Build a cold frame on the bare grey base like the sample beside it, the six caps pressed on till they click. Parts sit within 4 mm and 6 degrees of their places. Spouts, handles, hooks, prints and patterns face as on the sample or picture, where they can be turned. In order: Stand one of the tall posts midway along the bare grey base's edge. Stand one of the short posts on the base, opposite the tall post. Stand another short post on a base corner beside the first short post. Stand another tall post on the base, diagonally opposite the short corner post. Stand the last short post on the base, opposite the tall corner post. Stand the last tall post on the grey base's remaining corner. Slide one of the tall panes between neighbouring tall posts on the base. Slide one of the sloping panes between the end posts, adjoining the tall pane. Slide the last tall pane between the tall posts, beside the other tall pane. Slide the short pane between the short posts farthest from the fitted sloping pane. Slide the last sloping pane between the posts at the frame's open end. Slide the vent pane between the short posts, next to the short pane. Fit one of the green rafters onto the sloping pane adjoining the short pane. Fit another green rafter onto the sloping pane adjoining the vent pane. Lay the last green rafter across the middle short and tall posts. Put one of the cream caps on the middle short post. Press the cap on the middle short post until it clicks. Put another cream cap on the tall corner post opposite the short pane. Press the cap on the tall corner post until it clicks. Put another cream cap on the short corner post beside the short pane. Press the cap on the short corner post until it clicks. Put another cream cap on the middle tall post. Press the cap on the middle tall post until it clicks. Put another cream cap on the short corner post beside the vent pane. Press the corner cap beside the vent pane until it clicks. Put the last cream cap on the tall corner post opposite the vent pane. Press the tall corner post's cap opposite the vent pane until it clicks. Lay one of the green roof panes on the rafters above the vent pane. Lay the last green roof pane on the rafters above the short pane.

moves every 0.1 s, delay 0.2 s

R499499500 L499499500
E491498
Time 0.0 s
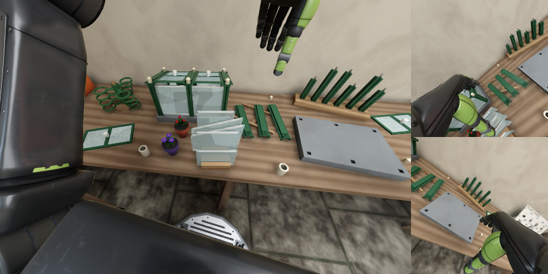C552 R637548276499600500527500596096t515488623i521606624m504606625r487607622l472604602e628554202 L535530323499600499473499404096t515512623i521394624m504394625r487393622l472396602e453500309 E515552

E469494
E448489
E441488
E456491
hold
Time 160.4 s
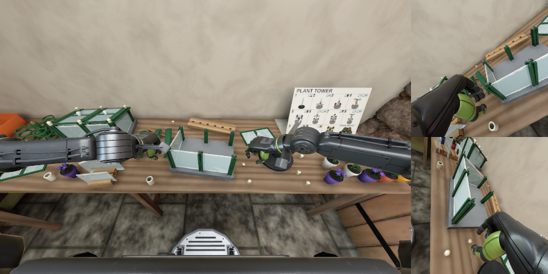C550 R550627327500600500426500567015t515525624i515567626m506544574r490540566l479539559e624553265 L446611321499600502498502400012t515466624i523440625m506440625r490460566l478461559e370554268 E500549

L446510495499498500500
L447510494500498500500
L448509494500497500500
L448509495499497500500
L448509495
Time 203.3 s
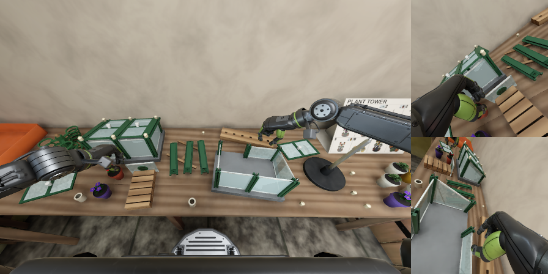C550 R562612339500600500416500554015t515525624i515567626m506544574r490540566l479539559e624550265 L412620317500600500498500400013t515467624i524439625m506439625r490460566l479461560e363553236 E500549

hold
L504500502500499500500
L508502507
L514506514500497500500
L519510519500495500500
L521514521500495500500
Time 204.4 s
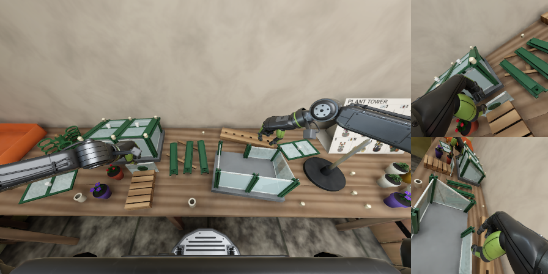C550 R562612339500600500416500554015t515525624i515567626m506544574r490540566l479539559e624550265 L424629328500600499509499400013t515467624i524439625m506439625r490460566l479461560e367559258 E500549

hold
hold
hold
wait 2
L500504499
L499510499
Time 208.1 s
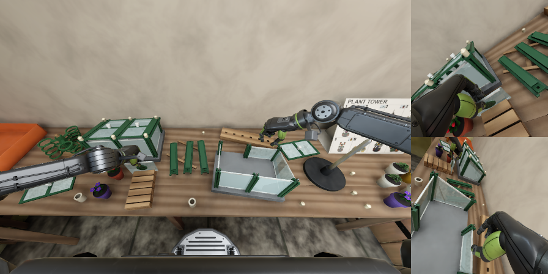C550 R567615339500600500416500554015t515525624i515567626m506544574r490540566l479539559e624551264 L424634328500600499510499400000t515460624i524447626m506447625r490459557l479460552e367560259 E500549

R513508500 L500471499r500499499l500499499
R506503500 L501462499501502500500
L505453500501503500500e498486497
L513451502500503500500e501486507
L524454504501503500500
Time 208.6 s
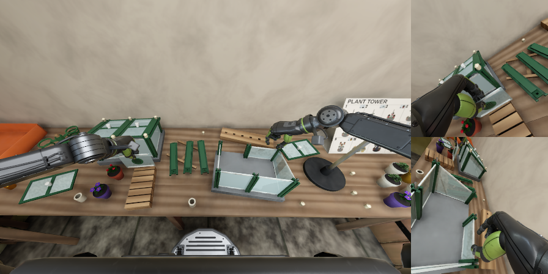C550 R573619340500600500416500554015t515525624i515567626m506544574r490540566l479539559e625553262 L425616328500600500507500400000t515460624i524447626m506447625r490458556l478458551e366555256 E500549

L537465506501504500500
L545476509501503500500
L550486510501503500500e526494550
L552494510500503500500e531495551
L553498510501503500500e535498549
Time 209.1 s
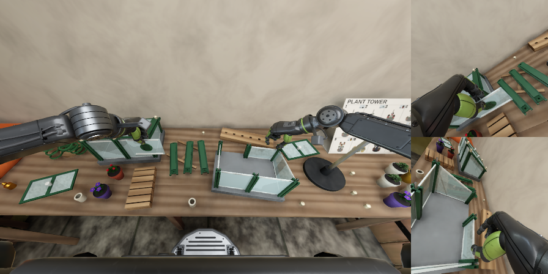C550 R573619340500600500416500554015t515525624i515567626m506544574r490540566l479539559e625553262 L445599332500600502500502400000t515460624i524447626m506447625r490458556l478458551e374551275 E500549

L552498509501503499500e538499544
L552498509501502499500e542499541
L552498510501502500500e545500538
L552499510501503500500e547500533
L552498510501503499500e548500528
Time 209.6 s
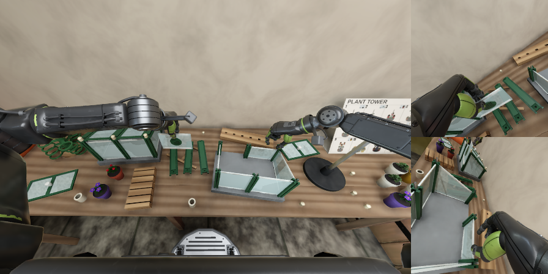C550 R573619340500600500416500554015t515525624i515567626m506544574r490540566l479539559e625553262 L474599338500600503496503400000t515460624i524447626m506447625r490458556l478458551e396550298 E500549

L551498509501503500500e548500524
L551497509502503500500e548499519
Re501501501 L551498510502503499500e550500516
L550499509e549501512
L551496510501503499500e551500509
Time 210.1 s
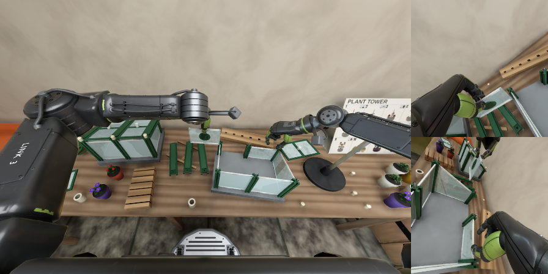C550 R572619339500600500416500554015t515525624i515567626m506544574r490540566l479539559e624552262 L503598343500600504490504401000t515460624i524447626m506447625r490458556l478458551e423549310 E500549

Re500500501 L550501510501503500500e550503505
L547503510502503500500e548504502
L540507507e541506499
L527507504501502499500e527505499
L512510502501502499500e513506499
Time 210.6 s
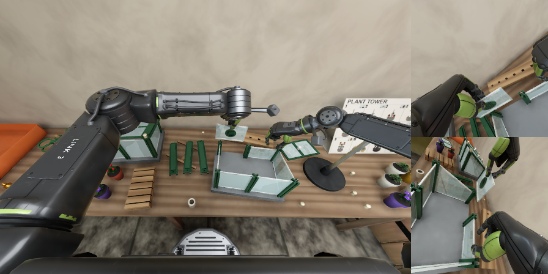C550 R572620340500600500416500554015t515525624i515567626m506544574r490540566l479539559e624552262 L530600348500600506486506401000t515460624i524447626m506447625r490458556l478458551e449551312 E500549

L503505501
hold
hold
hold
hold
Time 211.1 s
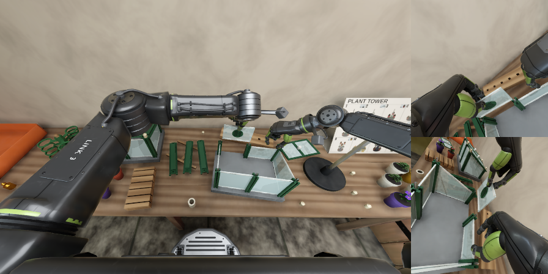C550 R572619340500600500416500554015t515525624i515567626m506544574r490540566l479539559e624552262 L534602349501600506484506402000t515460624i524447626m506447625r490458556l478458551e452552312 E500549

hold
R498499499 L498499498
L497499498
R497498498
R498498498
hold
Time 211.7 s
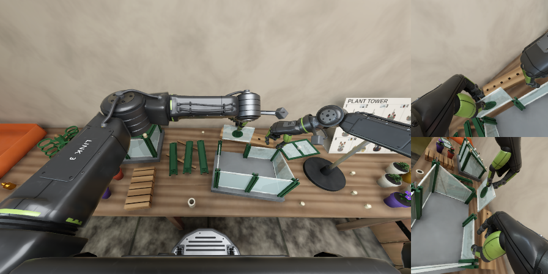C550 R572619340500600500416500554015t515525624i515567626m506544574r490540566l479539559e624552262 L534603349501600506484506402000t515460624i524447626m506447625r490458556l478458551e452552312 E500549

hold
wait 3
L499501499500499500500
L499504500500498501500
L499507500500498501500
L499508499
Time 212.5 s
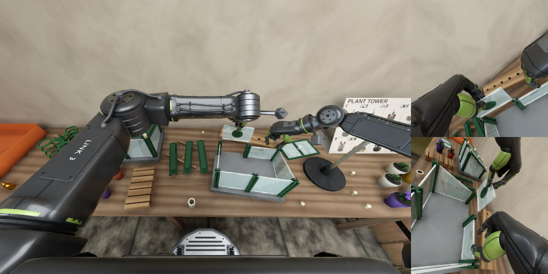C550 R572619339500600500416500554015t515525624i515567626m506544574r490540566l479539559e624552262 L534603349501600506485506401000t515460624i524447626m506447625r490458556l478458551e452553312 E500549

L498508499
L498507499
L498506499
L499505499e501510499
L499504499e502512499
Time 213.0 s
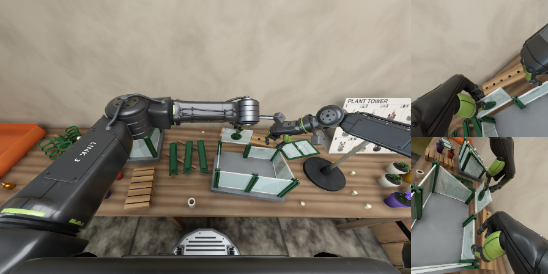C550 R572619339500600500416500554015t515525624i515567626m506544574r490540566l479539559e624552262 L533608349500600506486506401000t515460624i524447626m506447625r490458556l478458551e453555312 E500549

L499503499e502510499
L499502499
hold
hold
L499504498
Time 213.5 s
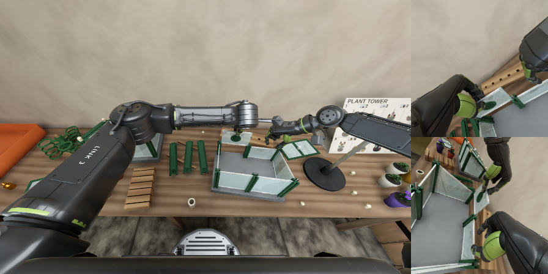C550 R572619339500600500416500554015t515525624i515567626m506544574r490540566l479539559e624552262 L533611349500600506486506401000t515460624i524447626m506447625r490458556l478458551e453559311 E500549

L499511498t501482493r500499500
L499518499
L499523499e504519497
L499525499e503526495
L499525499
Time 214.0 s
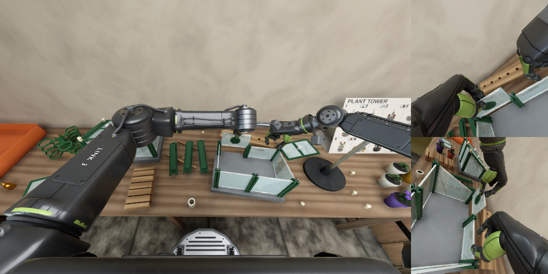C550 R572619339500600500416500554015t515525624i515567626m506544574r490540566l479539559e624552262 L534617349500600506486506401000t515460624i524447626m506447625r490457556l478458551e453565311 E500549

L499524499
R499499499 L499522499e503518495
L499517499e503519494
L500511498e503514495
L499506499
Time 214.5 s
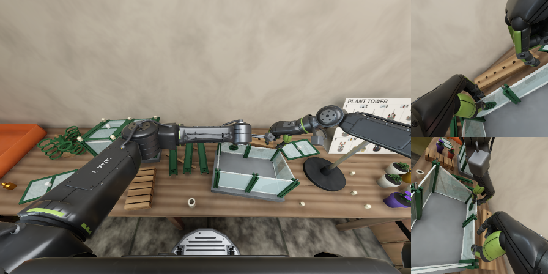C550 R572619339500600500416500554015t515525624i515567626m506544574r490540566l479539559e624552262 L534631349500600506486506401000t515460624i524447626m506447625r490457556l478458551e454576308 E500549

L499505499
hold
hold
Lt502487495i498508497m500506497
L499500499t501495499i499503499m500502499
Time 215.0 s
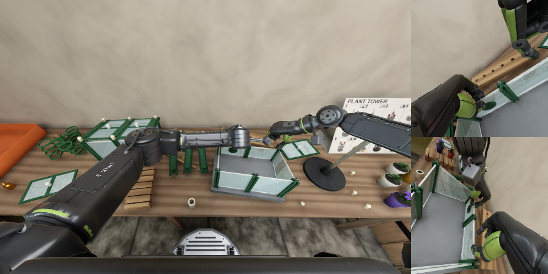C550 R572619340500600500416500554015t515525624i515567626m506544574r490540566l479539559e624552262 L534634349500600506486506401000t515460624i524447626m506446625r490457556l478458551e454578307 E500549

Lt500501500i500499500m500499500
L499499498t500503500i500497500m500497500
Lt500505500i500494500m500495500
Lt500506500i501491500m500494500r500502503l500501503
L499499499t500504500i500495500m500496500r500502506
Lr500501504l501502506
Lr500500503l500501503
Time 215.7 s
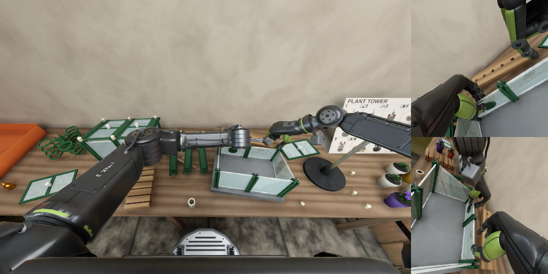C550 R572619339500600500416500554015t515525624i515567626m506544574r490540566l479539559e624552262 L534634349500600506486506401011t514466624i524440626m506441625r490458558l478459552e454578307 E500549

Lr500500502
Ll500500502
Lr500500502
Lr500500502
Lt500502500i500499499m500498500r500500502l501500502
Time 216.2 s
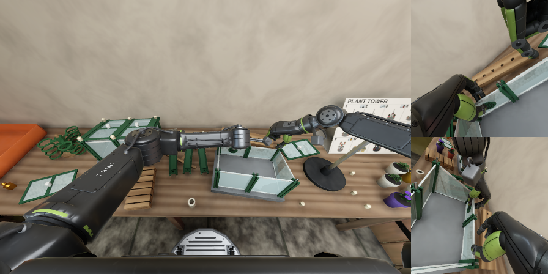C550 R572619339500600500416500554015t515525624i515567626m506544574r490540566l479539559e624552262 L534634349500600506486506401013t515467624i524439626m506440625r490459563l478461557e454578307 E500549

L499495499t500513500i500487499m500486500r500500502
L499489499t500517500i500483500m500482500
L499483499500498500500r500501501
L498478499500495500500
L496475499500491499500
L494475499500486499500i500499500
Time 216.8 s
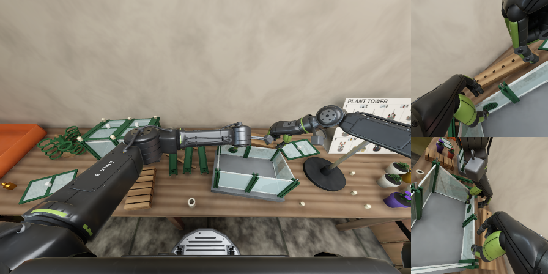C550 R572619339500600500416500554015t515525624i515567626m506544574r490540566l479539559e624552262 L534629349500600506488506401045t514483624i524423625m506422625r490459566l479461559e454575308 E500549

L491478499499483499500
L487482499499483499500e505488502
L482486500500483499500e502484504
L479490500500482500500e499487503
L476495500499482500500e497492502
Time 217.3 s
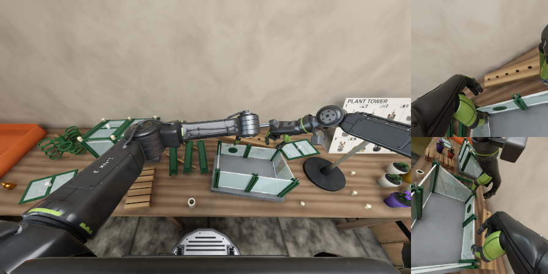C550 R572619339500600500416500554015t515525624i515567626m506544574r490540566l479539559e624552262 L529618349500600505516505401048t514484624i524422625m506421625r490460566l479461559e456569309 E500549

L473498500499482500500e494494502
L470502500499482499500e490497502
L469506500500482499500e488502501
L467508501500482500500e488506500
L466509500499483500500e486506500
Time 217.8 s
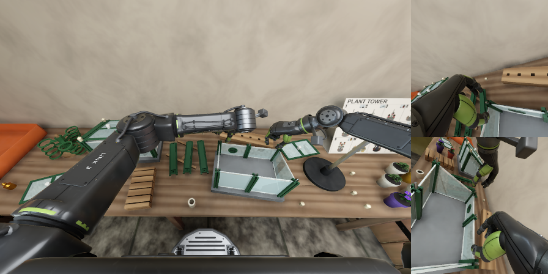C550 R572619339500600500416500554015t515525624i515567626m506544574r490540566l479539559e624552262 L515617350500600504549504413048t514484624i524422625m506421625r490460566l479461559e451567310 E500549

L466509500499483500500e485499501
L465509500500482500500e485492502
L467509501500482499500e488487503
L468510501499482499500e490491502
L469512500499482500500e491500500
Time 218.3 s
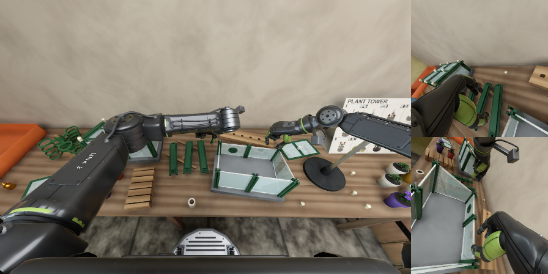C550 R572619339500600500416500554015t515525624i515567626m506544574r490540566l479539559e624552262 L497623351499600503575503434048t514484624i524422625m506421625r490460566l479461559e442566311 E500549

L471514500500483500500
L475516500500483500500
L478518500499482500500
L481521500499482500500
L484523499500482500500
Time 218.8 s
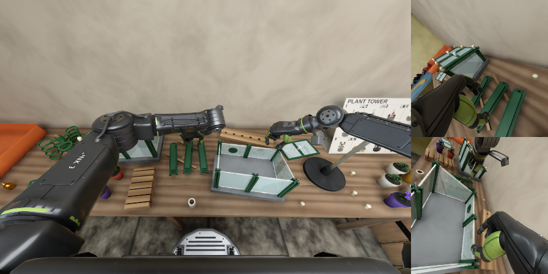C550 R572619339500600500416500554015t515525624i515567626m506544574r490540566l479539559e624552262 L482631352498600502593502463048t514484624i524422625m506421625r490460566l479461559e438570311 E500549

L488524499500483500500
L491523499500485500500
L495519499501488500500
L498513499501492500500
L499507499500496500500
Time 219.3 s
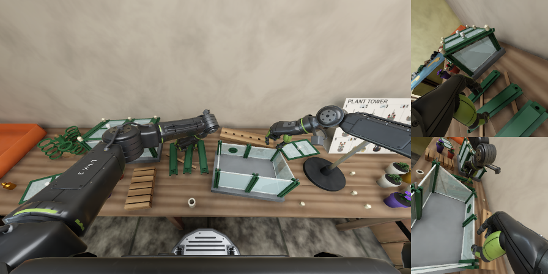C550 R572619339500600500416500554015t515525624i515567626m506544574r490540566l479539559e624552262 L475644352498600500600502494048t514484624i524422625m506421625r490460566l479461559e441578308 E500549

L499502499
hold
hold
hold
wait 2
L500503499
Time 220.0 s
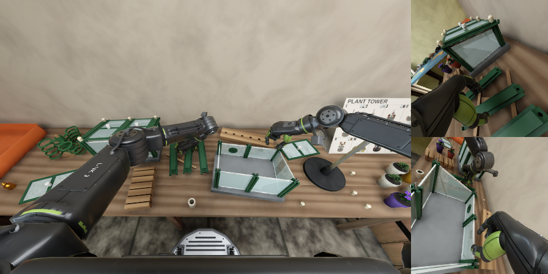C550 R572619339500600500416500554015t515525624i515567626m506544574r490540566l479539559e624552262 L475647352498600501600502500048t514484624i524422625m506421625r490460566l479461559e443579308 E500549

L501508498500501499500
L501514498
L499516499
L499515499
L499513499e508503499
L499510498
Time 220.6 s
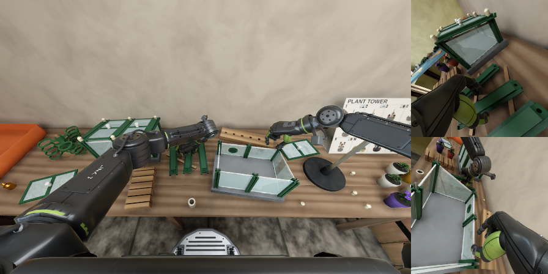C550 R572619339500600500416500554015t515525624i515567626m506544574r490540566l479539559e624552262 L475653352498600500600502499048t514484624i524422625m506421625r490460566l479461559e445583306 E500549

L499506499
L499503499
hold
hold
Lt501495500i500505500m500505500
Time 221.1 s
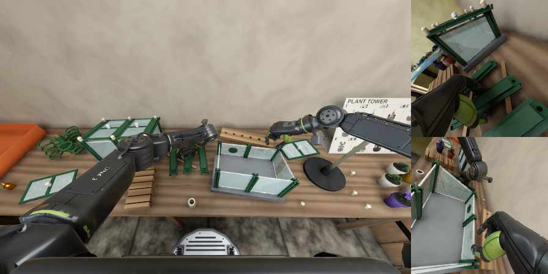C550 R572619339500600500416500554015t515525624i515567626m506544574r490540566l479539559e624552262 L475658352498600501600502499048t514484624i524422625m506421625r490460566l479461559e447584306 E500549

hold
Li500505500
Lt500496500i500502500m500504500
Lt500501500i500501500m500500501
Lt500496500i499503500m500502500
Lt501491499i499505499m500503499r500500497l500500498
Lt501488498i499506499m500505498
Lr500500497l501500497
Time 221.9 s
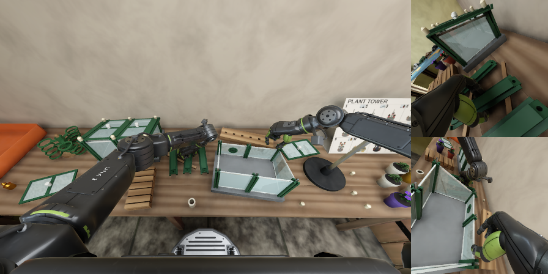C550 R572619339500600500416500554015t515525624i515567626m506544574r490540566l479539559e624552262 L475658352498600501600502499039t515480624i524427626m506426625r490460565l479461559e447584306 E500549

Lt501488498i500507499m500506499r500500497
Lr500500497l501499498
Lr500500497l500500498
Lr500500497l500500498
hold
Lr500499497l500499498
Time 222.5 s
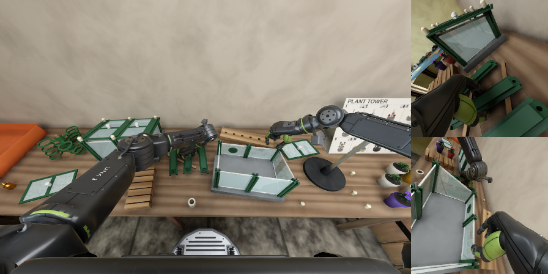C550 R572619339500600500416500554015t515525624i515567626m506544574r490540566l479539559e624552262 L475658352498600501600502499038t515480624i524427626m507427625r491460559l479460554e447584306 E500549

hold
hold
R499492499 L499494499r499499499l500499499
R499484499 L499488499500501500500
R499473499 L499483499500502500500
R499466498 L499480499499504500500m499506498r500498499l500500499
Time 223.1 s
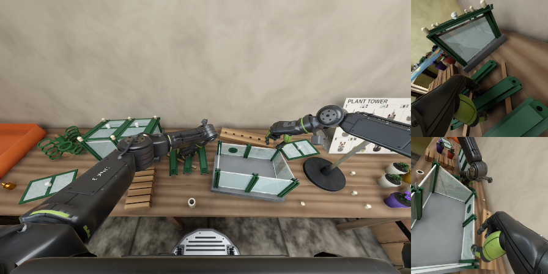C550 R572617339500600500416500554015t515525624i515567626m506544574r490540566l479539559e624551261 L475656352498600501600502499038t515480624i524428626m507427626r490459557l479459552e446583306 E500549

R499471498 L499476499499509500500
R499481499 L499474499499513500500
R498490499 L499472499498516500500
L499470499498517500500
L499469499498517499500e484478505
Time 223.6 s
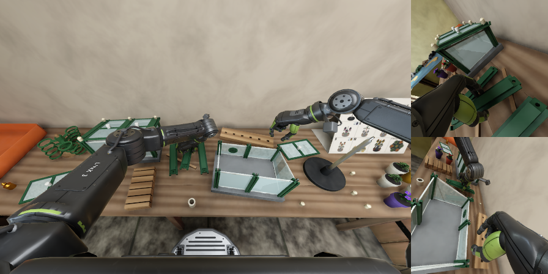C550 R572604340500600500416500554015t515525624i515567626m506544574r490540566l479539559e625549260 L475645352498600499598502482038t515480624i524428626m506427625r490457556l478459551e438576309 E500549

L500469499498517499500
L500469499498517499500e485476503
L499469500498518499500e485470503
L497470499498518500500e487472502
L497471498498517500500e484476499
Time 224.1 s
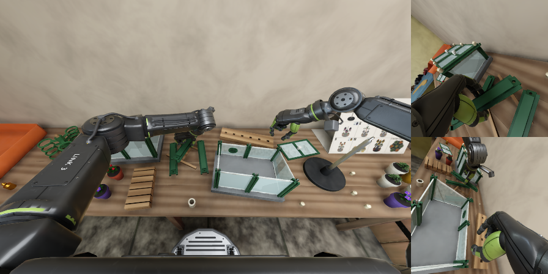C550 R572604339500600500416500554015t515525624i515567626m506544574r490540566l479539559e625549260 L476629352499600496587499451038t515480624i524428626m506427625r490457556l478459551e429563311 E500549

L496472497498517499500
L493474497498517499500
R499498499 L491476496498517498500
L489478495498517498500
L487479495498517499500
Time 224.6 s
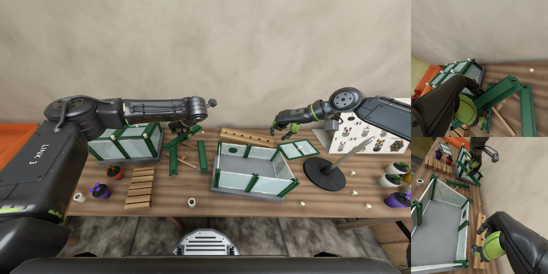C550 R572604339500600500416500554015t515525624i515567626m506544574r490540566l479539559e625549260 L473614351498600493566496425038t515480624i524428626m506427625r490457556l478459551e418552309 E500549

L486481494498517499500
L484482493498517498500
L482484492498517498500
L480486491498517498500
L478488490498517498500
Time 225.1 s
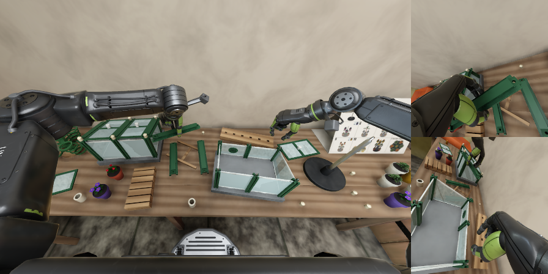C550 R572604339500600500416500554015t515525624i515567626m506544574r490540566l479539559e625549260 L466604348498599489538491408038t515480624i524428626m506427625r490457556l478459551e402547302 E500549

L476489490498517497500
L475490490498517497500
L475492489498516498500
L477493490498514498500
L484495493499510499500
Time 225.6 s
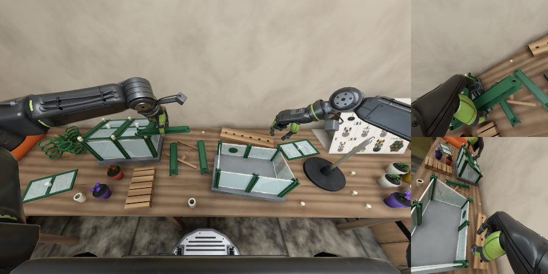C550 R572604339500600500416500554015t515525624i515567626m506544574r490540566l479539559e625549260 L454599343498599486506486401038t515480624i524428626m506427625r490457556l478459551e385547289 E500549

L491496495499506499500
L496498497499503499500
L499499499500501500500
hold
hold
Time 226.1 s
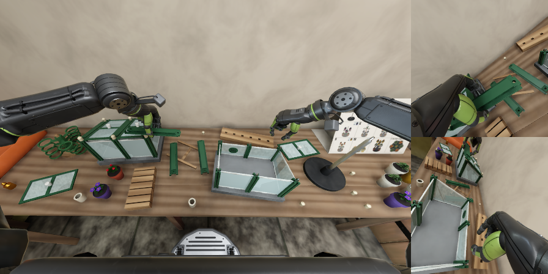C550 R572604340500600500416500554015t515525624i515567626m506544574r490540566l479539559e625549260 L448597341498599484492484402038t515480624i524428626m506427625r490457556l478459551e381547284 E500549

L499498499
hold
B499497500
B497489500
B495477500
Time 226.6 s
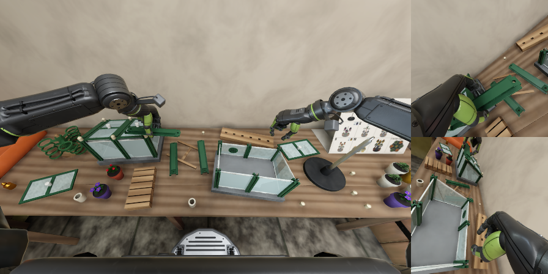C550 R572604340500600500416500554015t515525624i515567626m506544574r490540566l479539559e626549260 L448597341498599484492484402038t515480624i524428626m506427625r490457556l478459551e381547284 E500549

B492465500
B489456499
B487450499
Lt500488498i499506499 B487446499
B487445500
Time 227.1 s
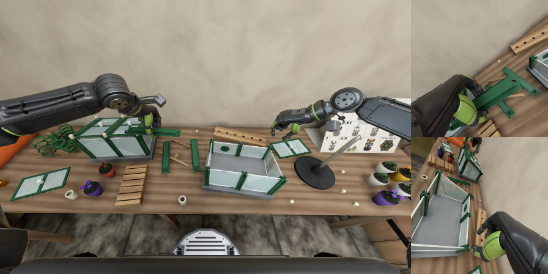C550 R573604339500600500416500554015t515525624i515567626m506544574r490540566l479539559e629549258 L449597341498599484492484402038t515480624i524428626m506427625r490457556l478459551e385547283 E500549

B488448500
B489453500
B490460499
B493471499
B496482500
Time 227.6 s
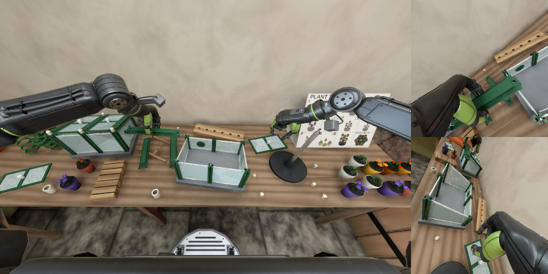C550 R572604340500600500416500554015t515525624i515567626m506544574r490540566l479539559e626549260 L448597341498599484492484402038t515480624i524427626m506427625r490457556l478459551e382547283 E500549

hold
hold
hold
hold
hold
